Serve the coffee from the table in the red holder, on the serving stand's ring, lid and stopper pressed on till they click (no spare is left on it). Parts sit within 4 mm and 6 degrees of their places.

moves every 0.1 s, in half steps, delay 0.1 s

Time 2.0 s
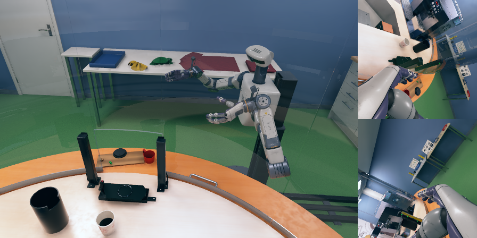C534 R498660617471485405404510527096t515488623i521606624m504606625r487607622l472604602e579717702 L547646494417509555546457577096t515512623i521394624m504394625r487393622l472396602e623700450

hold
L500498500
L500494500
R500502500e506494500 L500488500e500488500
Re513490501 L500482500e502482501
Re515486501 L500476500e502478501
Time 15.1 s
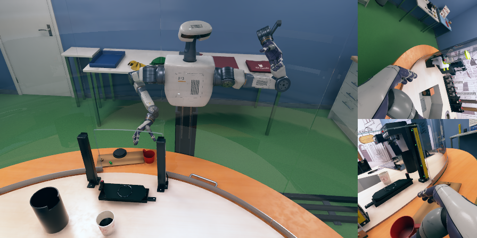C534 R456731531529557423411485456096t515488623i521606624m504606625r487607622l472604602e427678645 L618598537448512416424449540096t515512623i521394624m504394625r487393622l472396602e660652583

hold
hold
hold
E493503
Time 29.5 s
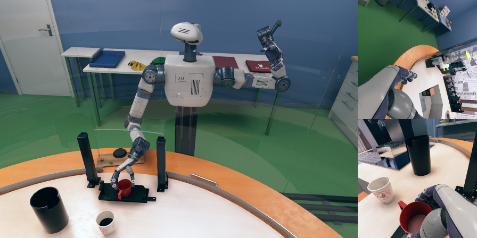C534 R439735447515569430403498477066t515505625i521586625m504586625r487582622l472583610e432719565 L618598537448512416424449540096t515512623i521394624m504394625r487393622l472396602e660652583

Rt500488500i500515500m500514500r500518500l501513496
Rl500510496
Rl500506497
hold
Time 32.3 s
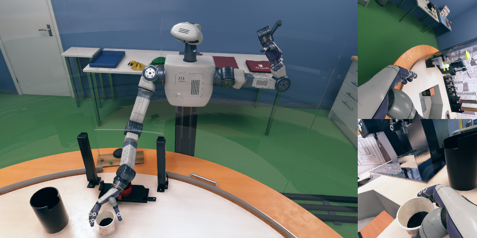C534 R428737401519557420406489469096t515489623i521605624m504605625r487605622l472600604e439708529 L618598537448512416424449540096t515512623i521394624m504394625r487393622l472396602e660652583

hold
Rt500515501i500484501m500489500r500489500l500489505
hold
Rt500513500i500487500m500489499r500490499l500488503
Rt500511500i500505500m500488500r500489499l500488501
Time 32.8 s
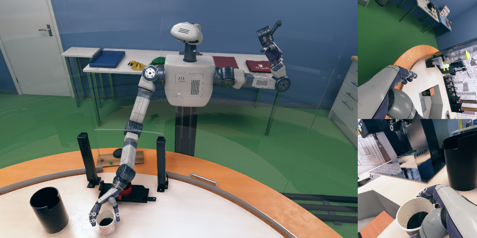C534 R428737401519557420406489469078t515501625i521592625m504596626r487597622l472592608e439708529 L618598537448512416424449540096t515512623i521394624m504394625r487393622l472396602e660652583

Rt500503500m500488500r500489500l500490500
Rt500499500m500488500r500487500
Rt500502500i500498500m500501500r500499500l500502500
Rt500509500i499495501m500502500l500509500
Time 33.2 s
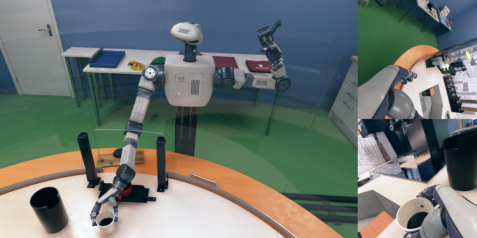C534 R428737401519557420406489469071t515505624i522597625m504585626r487583622l473579610e439708529 L618598537448512416424449540096t515512623i521394624m504394625r487393622l472396602e660652583

Rt500514500i499494501
Rt500510500m500498500
hold
Ri500495500m500496499
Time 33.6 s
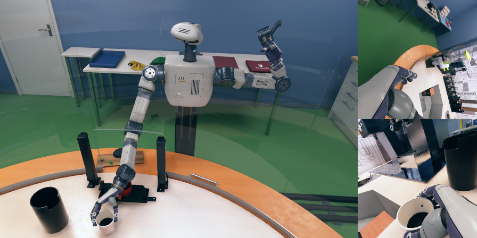C534 R428737401519557420406489469067t515509625i521595626m504587626r487586621l472587610e439708529 L618598537448512416424449540096t515512623i521394624m504394625r487393622l472396602e660652583

hold
Rr500499500
Rt500509499i500497500m500497500l500499500
hold
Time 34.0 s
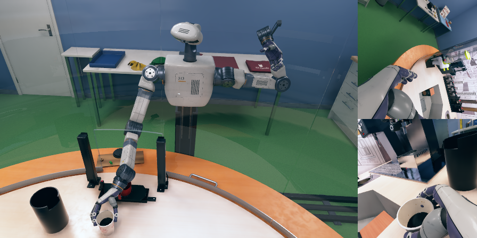C534 R428737401519557420406489469065t515509625i521592625m504586625r487586621l472588610e439708529 L618598537448512416424449540096t515512623i521394624m504394625r487393622l472396602e660652583

R500496500
R502492499
R502484499
R500478500i500496501m500496500r500499500l500499500
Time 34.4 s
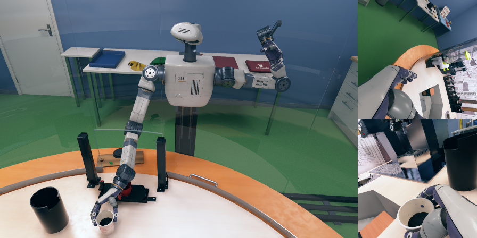C534 R428736401519557420406489469063t515511624i521592625m504586625r487585621l472587610e439708529 L618598537448512416424449540096t515512623i521394624m504394625r487393622l472396602e660652583

R500472503t501508500i500495501m500494500r500498500l500498500
R501466504
R505458506e485498504
R509450511498502501500e485500507
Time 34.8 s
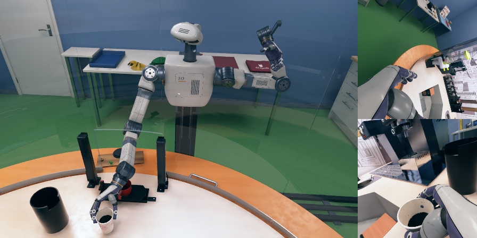C534 R428731401519557420405489469062t515510624i521590626m504584625r487583621l472585610e438708530 L618598537448512416424449540096t515512623i521394624m504394625r487393622l472396602e660652583

R512444521497504502500
R516444533496506501500
R524450550494508502500
R529460566492510503500
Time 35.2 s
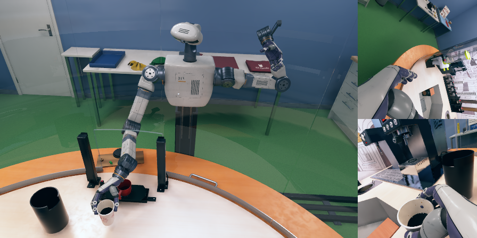C534 R430721405516556419405487472061t515511624i521590626m504584626r487583621l472584610e435709533 L618598537448512416424449540096t515512623i521394624m504394625r487393622l472396602e660652583

R526470576491512505500e506532556
R523476581488512504500e504532563
R519480582488510504500e502530567
R515484585488508504500e503528569
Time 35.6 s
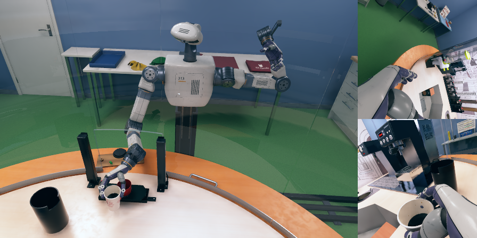C534 R435713419509551415403483480060t515511624i521590626m504584626r487583621l472584610e437715543 L618598537448512416424449540096t515512623i521394624m504394625r487393622l472396602e660652583

R512488580491508505500e505524565
R512492574492508503500e506520559
R512496564496508501500e508514549
R510498555498508501500e509512541
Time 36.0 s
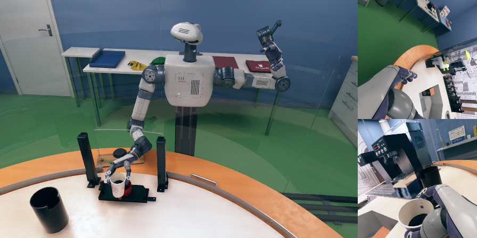C534 R438711435502546411403480487060t515511624i521589626m504584626r487583621l472584610e437720557 L618598537448512416424449540096t515512623i521394624m504394625r487393622l472396602e660652583

R507502545502508499500e509510531
R507504538503506498500
R507506528505506496500
R506506521505504496500
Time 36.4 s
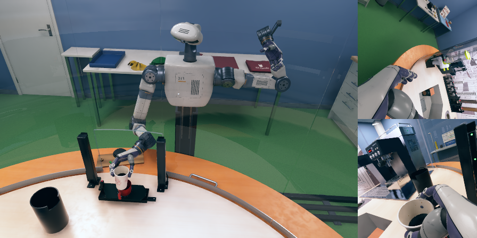C534 R439711445498546411402480492060t515511624i521589626m504584626r487583621l472584610e439722564 L618598537448512416424449540096t515512623i521394624m504394625r487393622l472396602e660652583

R503506513505504496500
R502504509506502498500
R501502504
Rt500509499r500499500
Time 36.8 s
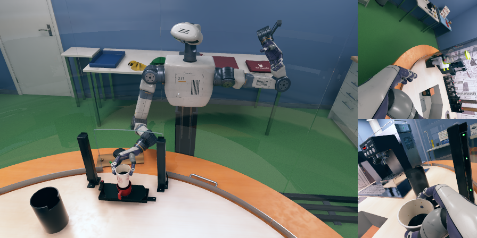C534 R440712449497550413402483494060t515511624i521589626m504584626r487583621l472584610e441723565 L618598537448512416424449540096t515512623i521394624m504394625r487393622l472396602e660652583

hold
hold
R499514498500500497500
R498530497501500494500
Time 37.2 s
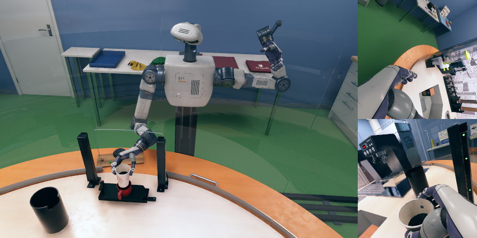C534 R440712449497550414402483494059t514512624i521589626m504584626r487582621l472584610e441723565 L618598537448512416424449540096t515512623i521394624m504394625r487393622l472396602e660652583

R496544495505500493500
R495548494508500494500e500498500
R498542494509500495500e498498497
R498532497508500497500
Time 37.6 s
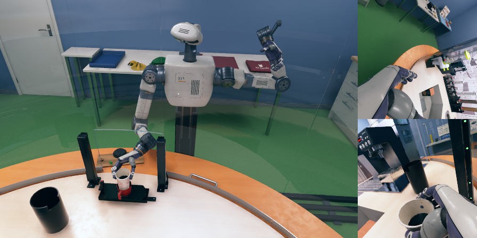C534 R440720448499553415401487493059t514512624i521589626m504584626r487582621l472584610e442723566 L618598537448512416424449540096t515512623i521394624m504394625r487393622l472396602e660652583

R498522497
R499514498503500498500
R500508500t502507500i501498500
hold
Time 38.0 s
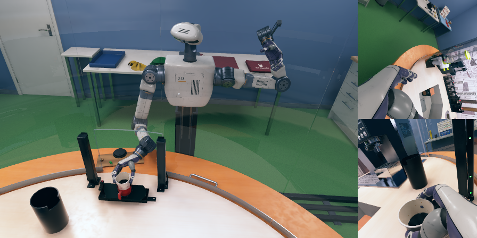C534 R439725447500556417401489493059t514512624i521589626m504584626r487582621l472584610e442723566 L618598537448512416424449540096t515512623i521394624m504394625r487393622l472396602e660652583

hold
R500500500t501508499i500497500m500496499r500499500l500499500
hold
Rt500504500i500499500m500498500
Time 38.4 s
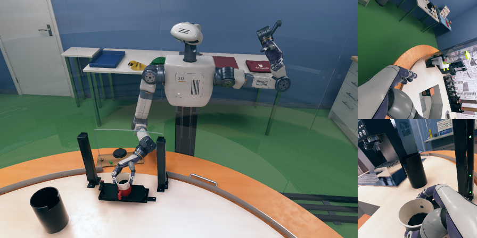C534 R439726447500556417401490493059t515512624i521589626m504583625r487582621l472584610e442723566 L618598537448512416424449540096t515512623i521394624m504394625r487393622l472396602e660652583

Rt500500501i500501500m500500501r500501500l500501500
Rt500498500i500503500m500502500r500503500
Rt500496500i500505500m500505500r500505500l500505500
Rt500487499i500510500m500512499r500513500l500511497
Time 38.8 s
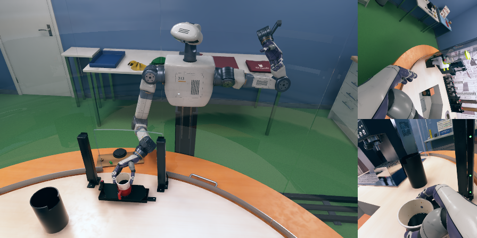C534 R439726447500556417401490493062t515511625i521590626m504584626r487583621l472584610e442723566 L618598537448512416424449540096t515512623i521394624m504394625r487393622l472396602e660652583

Rt500478499i500513499m500519500r500517500l500516494
Rt500483499m500515500l501510496
Rt500492499i500503499r500509500l500508496
Ri500499500r500505500l499504498
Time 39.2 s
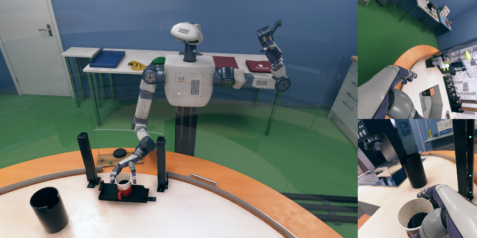C534 R439726447500556417401490493096t515491624i521604625m503602626r487600622l473599605e442723566 L618598537448512416424449540096t515512623i521394624m504394625r487393622l472396602e660652583

hold
hold
Rm501500500
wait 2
R496498536t500501501i500499501m500498500r500498500l500499501
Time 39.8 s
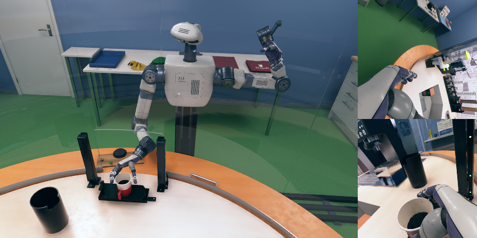C534 R439726447500556417401490493096t515490624i521603625m504604626r487604622l472603603e442723566 L618598537448512416424449540096t515512623i521394624m504394625r487393622l472396602e660652583

R491498576500502503500e481500570
R479502603e470494597
R468504609501502502500e466486606
R458512609502502503500e464478612
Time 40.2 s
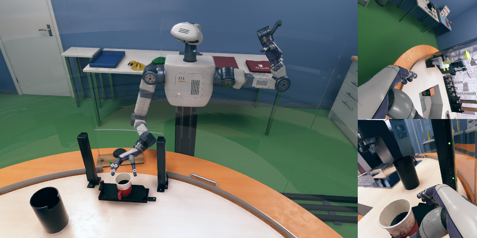C534 R436726462499556417401488494096t515491624i521602625m504602626r487602622l472602604e439723577 L618598537448512416424449540096t515512623i521394624m504394625r487393622l472396602e660652583

R457516607502504503500e465468611
R464516610502504506500e472462613
R475512614503504508500e482454613
R480514614503504508500e488446614
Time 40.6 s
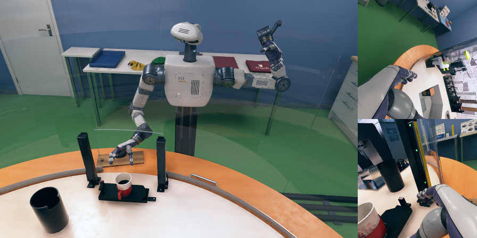C534 R429729485495558419401486496096t515491624i521602625m504602626r487602622l472602604e432717600 L618598537448512416424449540096t515512623i521394624m504394625r487393622l472396602e660652583

R480516614503504508500e491438611
R476518613502504506500e493428607
R471518612502504506500e493420602
R468516611502504506500e496412595
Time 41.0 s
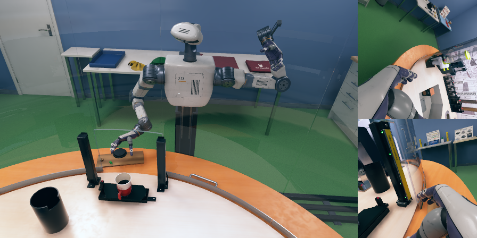C534 R424732508490559420402481498096t515491624i521602625m504602626r487602622l472602604e429705623 L618598537448512416424449540096t515512623i521394624m504394625r487393622l472396602e660652583

R468516609502504506500e500412584
R470530592504504505500e507430563
R473546572504504505500e509454541
R481536540
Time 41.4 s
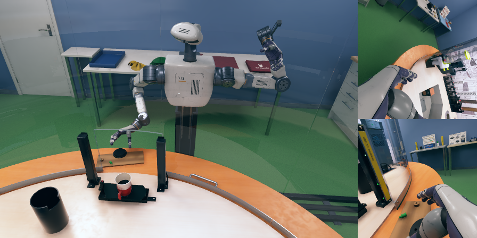C534 R418737528486560421403477500096t515491624i521602625m504602626r487602622l472602604e429687640 L618598537448512416424449540096t515512623i521394624m504394625r487393622l472396602e660652583

R492516516
hold
hold
hold
R499516488
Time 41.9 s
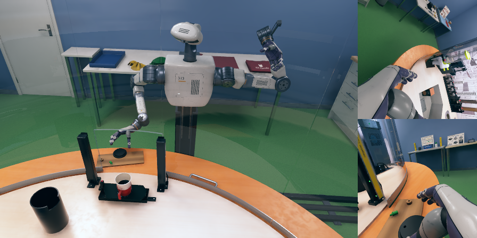C534 R416740532485561422403476500096t515491624i521602625m504602626r487602622l472602604e430685642 L618598537448512416424449540096t515512623i521394624m504394625r487393622l472396602e660652583

R497532477
R496536475
R497530480
R498522484
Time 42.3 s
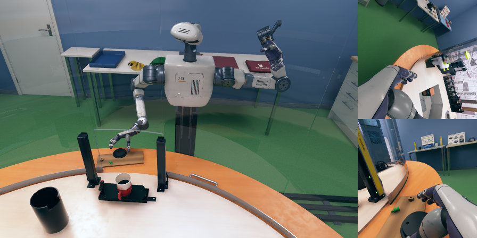C534 R415746528485560422403476500096t515491624i521602625m504602626r487602622l472602604e431690639 L618598537448512416424449540096t515512623i521394624m504394625r487393622l472396602e660652583

R499516488
R499508496502498499500
hold
R500500500
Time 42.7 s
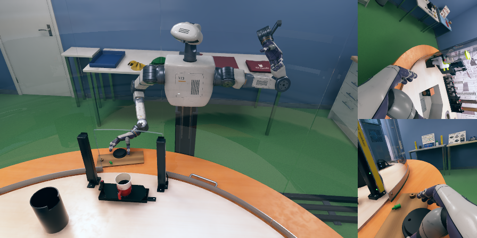C534 R415748526486561422403477499096t515491624i521602625m504602626r487602622l472602604e431693637 L618598537448512416424449540096t515512623i521394624m504394625r487393622l472396602e660652583

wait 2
Rt501501500r500493501
Rt502512502r499493501
Rt503517503r498493501
Rt502517502r499493501
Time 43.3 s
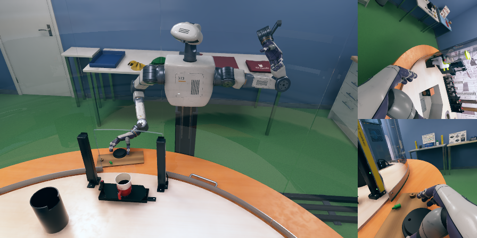C534 R415748526486561422403477499089t516498625i521602625m504602626r487596623l472602604e431692637 L618598537448512416424449540096t515512623i521394624m504394625r487393622l472396602e660652583

Rt502515501r500493501
Rt501510500r500493500
Rt501508500r500493500
Rt500507499r500493500
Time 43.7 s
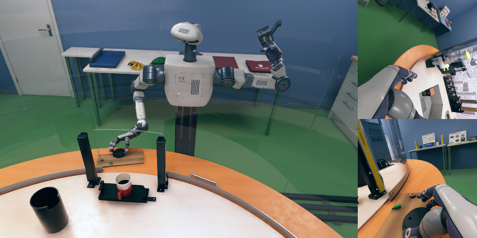C534 R415748526486561422403477499074t519513627i521602625m504602626r486590623l471602604e431692637 L618598537448512416424449540096t515512623i521394624m504394625r487393622l472396602e660652583

Rt500507499r500493500
Rr499493500
Rr499493500
hold
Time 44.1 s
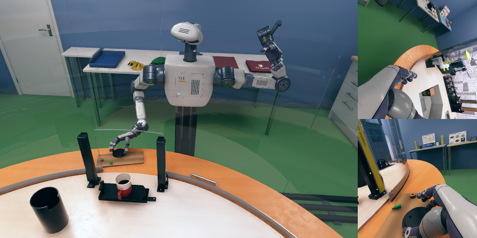C534 R415748526486561422403476499072t520515626i521602625m504602626r486588623l471602604e431692637 L618598537448512416424449540096t515512623i521394624m504394625r487393622l472396602e660652583

Rt498505500
R500498497500500500500
R503490495500500503500e496502498
R510484487501500504500e499510493
R517486476501500507500e508522484
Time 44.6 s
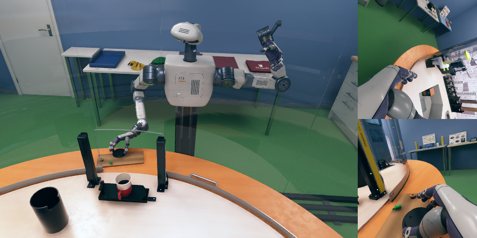C534 R416747526485561422403476499072t520515627i521602625m504602626r485587623l471602604e431692637 L618598537448512416424449540096t515512623i521394624m504394625r487393622l472396602e660652583

R521496471501502507500e514530479
R521504471502500506500e514532476
R514510479
R506514488
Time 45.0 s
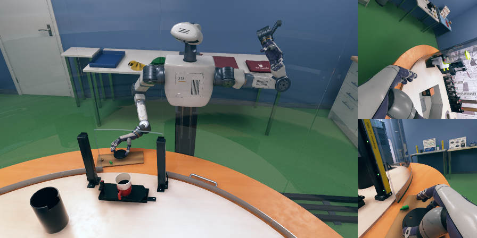C534 R419746521482561423404471500072t520515627i521602625m504602626r484587623l471602604e433698633 L618598537448512416424449540096t515512623i521394624m504394625r487393622l472396602e660652583

R502514496498500501500
R500512500
R500508500500500500500
R500506500
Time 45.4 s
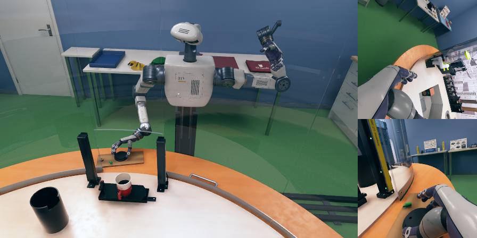C534 R420748519482560422405470499072t520515627i521602625m504602626r485587623l471602604e434700631 L618598537448512416424449540096t515512623i521394624m504394625r487393622l472396602e660652583

hold
hold
R502482493
R505456481500498500500
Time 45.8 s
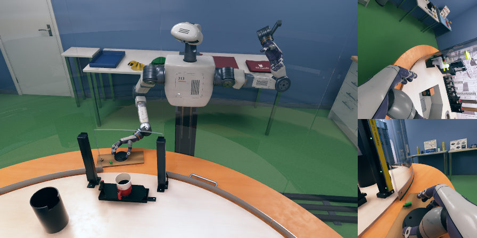C534 R420748519481561423405470499072t520515627i521602625m504602626r485587623l471602604e434700631 L618598537448512416424449540096t515512623i521394624m504394625r487393622l472396602e660652583

R511438453498494501500e483510478
R519438427500488503500e477526454
R524442407499486506500e479540435
R525444402499486508500e484546424
